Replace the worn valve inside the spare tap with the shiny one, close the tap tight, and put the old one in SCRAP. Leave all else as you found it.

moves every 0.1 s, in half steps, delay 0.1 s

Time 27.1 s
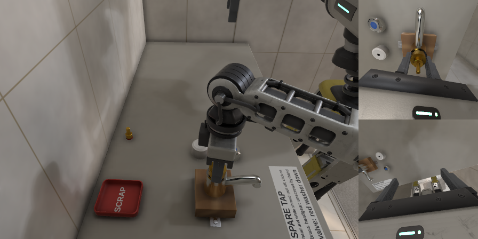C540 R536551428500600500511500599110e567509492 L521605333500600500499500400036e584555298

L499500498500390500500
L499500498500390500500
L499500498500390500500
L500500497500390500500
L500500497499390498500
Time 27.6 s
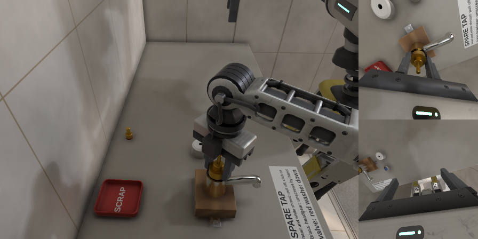C540 R536551428500600500511500599110e567509492 L521605333499600500585500447036e584556298

L500500497500390497500e502498499
L500500497500388500500
L500500497499388498500
L500500497499390498500
L500500497499398498500
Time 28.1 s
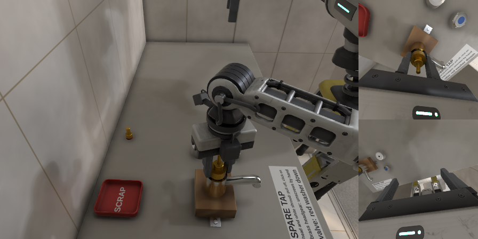C540 R536551428500600500511500599110e567509492 L521605333499600500590500544036e584556298

L500500497499434498500
hold
hold
hold
L502500499499502498512
L502500499499512498500
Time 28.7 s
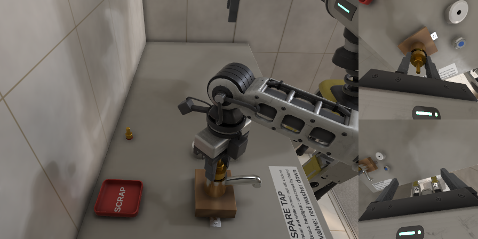C540 R536551428500600500511500599110e567509492 L521605333499600500573500568036e584556298

L502500499502550499500
L500500500502590499500
L500500500500608500500e497490500
L498500501500610500500
L500498500501610502500
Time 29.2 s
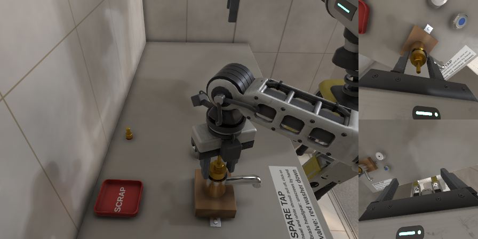C540 R536551428500600500511500599110e567509492 L521605333500600500600500509048e583555298

L500500500501610502500
L500500500500610500500
L500500500500610500500
L500500500500610500500
L502500499500610500500
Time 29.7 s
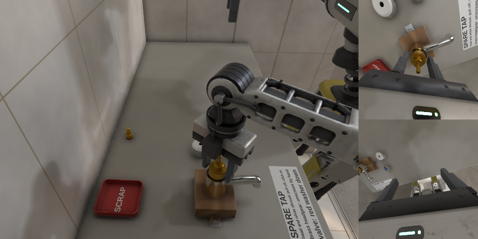C540 R536551428500600500511500599110e567509492 L521605333500600500560500420048e584555298

L500500500500610500500
L500500500500610500500
L500500500500610500500e502494499
L500500500500610500500
L500500500500610500500
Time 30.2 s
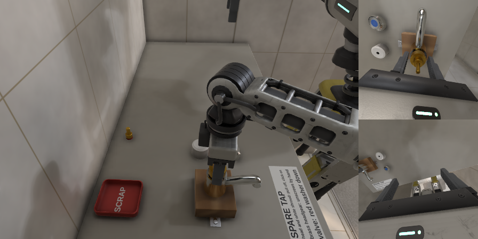C540 R536551428500600500511500599110e567509492 L521605333500600500463500407048e584555298

L500502500502610499500
L500500500502610499500
L500500500501608502500
L500500500501610502500
L499500498500610500500
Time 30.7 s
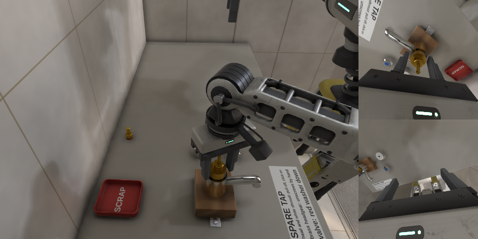C540 R536551428500600500511500599110e567509492 L521605333500600500402500482048e584555298

L500500500500610500500e497492500
L500500500501602502500
L500498500501564502500
L500500500500524500500
hold
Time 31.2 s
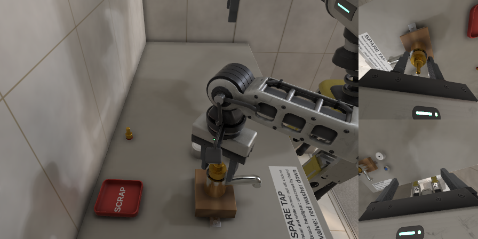C540 R536551428500600500511500599110e567509492 L521605333500600500418500558048e584554298

hold
L500500500500496500474
L500500500500486500500
L502500499500450500500
L502500499500412500500
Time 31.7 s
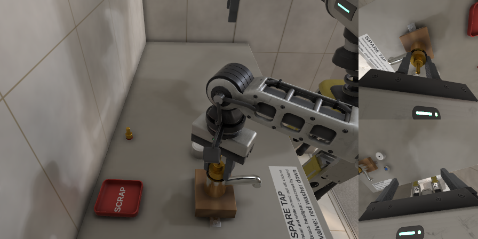C540 R536551428500600500511500599110e567509492 L521605333500600500414500551036e584554298

L500500500499394498500
L500500500499390498500
L500500500499390498500
L500500500499390498500
L500500500499390498500
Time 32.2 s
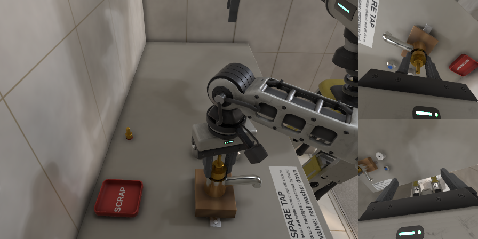C540 R536551428500600500511500599110e567509492 L521605333500600500410500457036e584555298

L500500500499390498500e500498500
L500500500499390498500
L500500500499390498500
L499500498500390500500
L499500498500390500500
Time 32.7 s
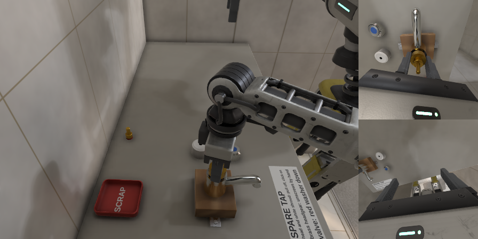C540 R536551428500600500511500599110e567509492 L521605333500600500489500401036e584555298

L499500498500390500500
L499500498500390500500e497494500
L499500498500390500500
L499500498499388498500
L500500497499388498500
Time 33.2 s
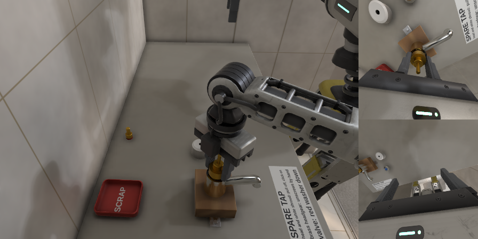C540 R536551428500600500511500599110e567509492 L521604333500600500579500438036e584555298

L500500497499390498500
L500500497499390498500
L500500497499390498500
L500500497499390498500
L500500497499396498500
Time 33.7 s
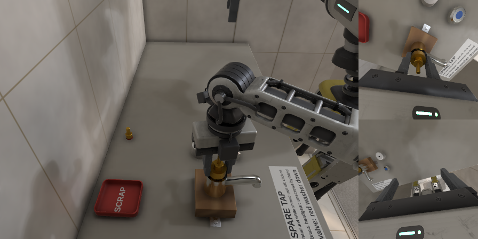C540 R536551428500600500511500599110e567509492 L521604333499600500594501535036e584556298

L500500497500434497500
L500500497500476497500
hold
hold
L502500499499504498512
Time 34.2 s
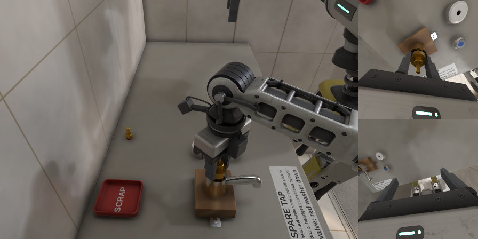C540 R536551428500600500511500599110e567509492 L521604333499600500573500568036e584556298

L502500499499514498500
L502500499502550499500
L500500500502588499500e502494499
L500500500502606499500
L500500500500610500500
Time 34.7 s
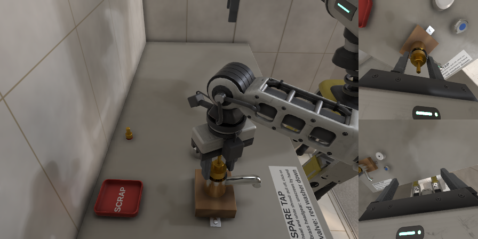C540 R536551428500600500511500599110e567509492 L521604333500600500598500520048e584556298

L500500500500610500500
L500500500501610502500
L500500500501610502500
L500500500500610500500e499490498
L500500500500610500500
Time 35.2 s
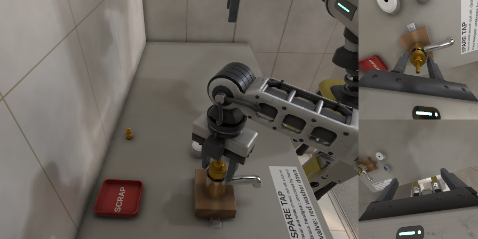C540 R536551428500600500511500599110e567509492 L521604333500600500568500427048e584555298

L500498500500610500500
L500500500500610500500
L500500500500610500500
L500500500500610500500
L500500500500610500500
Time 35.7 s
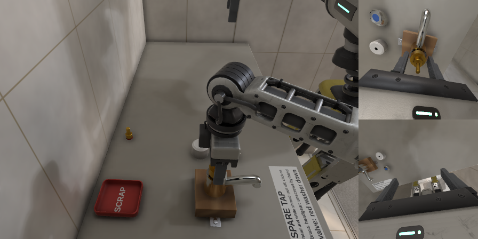C540 R536551428500600500511500599110e567509492 L521604333500600500473500404048e584555298

L500500500500610500500
L500500500500610500500
L500500500500610500500
L500502500500610500500
L500502500502610499500
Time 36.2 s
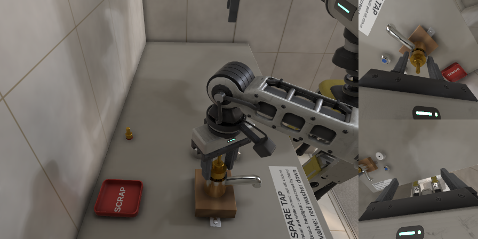C540 R536551428500600500511500599110e567509492 L521604333500600500404500472048e584555298

L500500500502610499500e503494498
L500498500501610502500
L500498500501602502500
L500500500500564500500
L500500500500524500500
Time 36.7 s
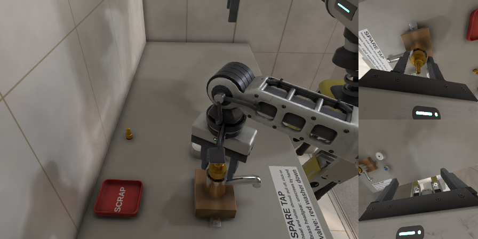C540 R536551428500600500511500599110e567509492 L521604333500600500418500557048e584554298

hold
hold
L500500500500496500474
L500500500500486500500
L502500499500450500500
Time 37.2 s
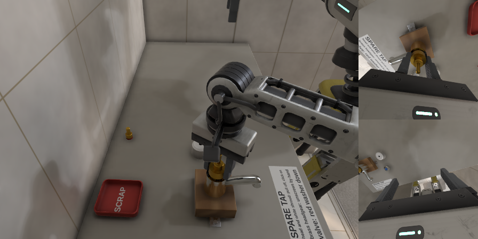C540 R536551428500600500511500599110e567509492 L521604333500600500416500555036e584554298

L502500499499412498500
L502500499499394498500
L500500500499390498500
L500500500499390498500e502498499
L500500500499390498500
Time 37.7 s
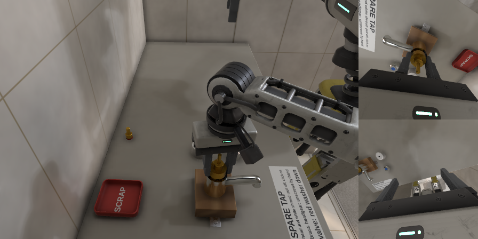C540 R536551428500600500511500599110e567509492 L521604333500600500406500467036e584554298

L500498500499390498500
L500498500499390498500
L500498500499390498500
L500498500500390500500
L499498498500390500500e503496498
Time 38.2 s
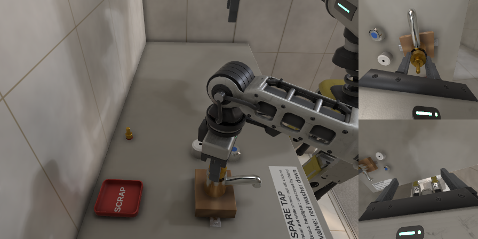C540 R536551428500600500511500599110e567509492 L521604333500600500479500402036e584555298

L499498498500390500500
L499498498500388500500
L499498498499388498500
L499496498499390498500
L500496497499390498500
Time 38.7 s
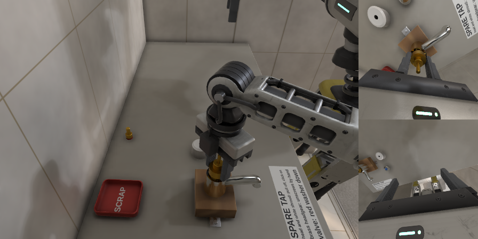C540 R536551428500600500511500599110e567509492 L521604333500600501572500431036e584555298

L500496497497390500500
L500496497499390498500e502496499
L500496497499390498500
L500496497499388498500
L500496497499388498500
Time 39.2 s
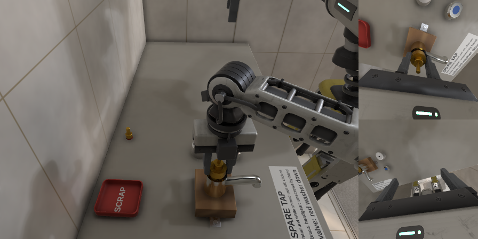C540 R536551428500600500511500599110e567509492 L521604333499600501597501525036e584555298

L500496497499396498500
L502496499499436498500
L502498499499476498500
hold
L500500500
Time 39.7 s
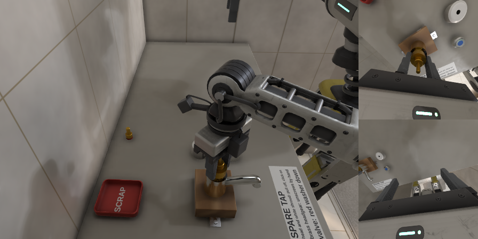C540 R536551428500600500511500599110e567509492 L521603333500600500573500569036e584556298

L500498500
L500480500
L498458501500502500500
L495436504500506500500
L492426509500510500500
L478440520500512500500e464486519
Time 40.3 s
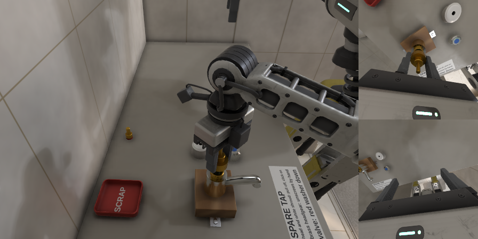C540 R536551428500600500511500599110e567509492 L520593333500600500575500566036e581554299

L461468534500512500500
L442506549500512500500
L432538559500510500500
L432558562500510500500
L435572557500512503500
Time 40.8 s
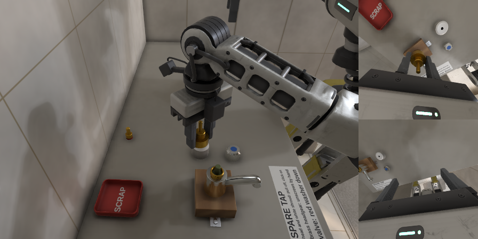C540 R536551428500600500511500599110e567509492 L507592345501600500581499558036e565557312

L443586548500512503500
L456594538501512502500
L470592526501512502500
L484584515498510501500
L492564506498506501500e499518511
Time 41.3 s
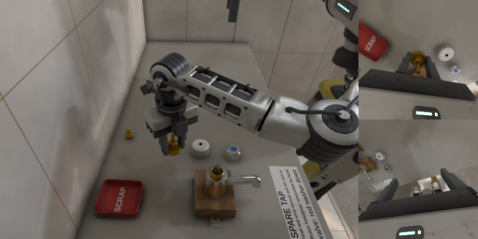C540 R536551428500600500511500599110e567509492 L495615356501600500587499549036e559566323

L497542502
L500520500
hold
hold
hold
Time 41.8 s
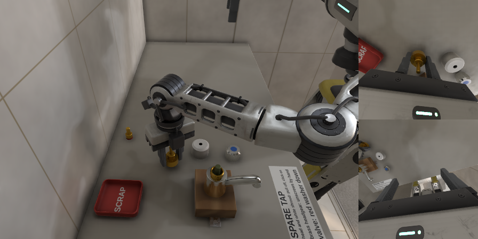C540 R536551428500600500511500599110e567509492 L495623357500600500588500547036e559567324

hold
L500508500
L500518500
L500522500
L500518500
L500512500
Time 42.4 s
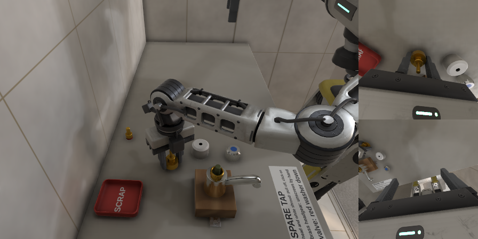C540 R536551428500600500511500599110e567509492 L495627357500600500588500547036e559569324

L500506500500500500517
hold
hold
hold
L500498500500502500500
L500486500500514500500
